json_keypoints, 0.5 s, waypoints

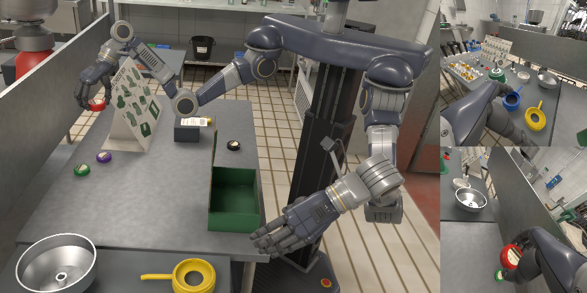R 555 -503 320, 4 0 -100, 100 -6 4, 52, tips 15 13 124, 21 80 125, 4 81 125, -12 75 122, -27 77 109. L 596 194 296, 1 -66 -75, -100 -1 0, 96, tips 15 12 123, 21 -106 124, 4 -106 125, -12 -107 121, -28 -104 102. Base. Camera 1125 458 840, -67 -53 -53, -65 76 6
{"right": {"points": [550.6, -502.3, 439.9, 519.1, -500.3, 318.6, 591.1, -504.7, 321.4], "thumb": [15.3, 13.4, 124.4], "index": [21.0, 80.5, 125.4], "middle": [4.1, 80.9, 125.2], "ring": [-12.2, 75.1, 121.8], "little": [-27.2, 77.2, 109.3]}, "left": {"points": [594.7, 274.0, 385.8, 537.6, 193.7, 296.0, 653.6, 194.9, 296.1], "thumb": [14.9, 12.5, 122.9], "index": [20.7, -105.9, 124.1], "middle": [3.9, -106.2, 125.1], "ring": [-12.3, -107.0, 121.5], "little": [-28.1, -104.4, 102.2]}, "base": [0.0, 0.0, 0.000]}

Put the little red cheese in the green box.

{"right": {"points": [550.2, -502.6, 440.1, 526.2, -501.1, 319.0, 583.4, -504.6, 321.3], "thumb": [15.6, 22.4, 124.3], "index": [20.8, 75.6, 124.5], "middle": [4.2, 77.9, 125.2], "ring": [-12.2, 75.0, 121.7], "little": [-27.3, 77.8, 109.4]}, "left": {"points": [594.4, 273.6, 385.9, 537.3, 193.3, 296.2, 653.3, 194.4, 296.4], "thumb": [14.6, 12.0, 123.2], "index": [20.2, -105.6, 124.0], "middle": [4.6, -106.5, 124.9], "ring": [-12.3, -106.9, 121.5], "little": [-28.2, -104.4, 102.2]}, "base": [-30.1, 85.4, -0.271]}
